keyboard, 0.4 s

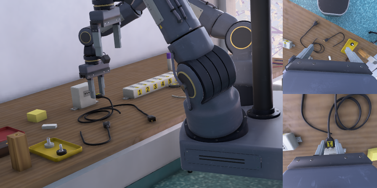R -211 478 1712, 0 100 0, -72 0 -69, 33. L -126 260 1444, 0 100 0, -42 0 -91, 110. Base. Camera 536, -3 28 96, 100 9 0

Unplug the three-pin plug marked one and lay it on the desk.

R> d26 f26 w33 e11 x33
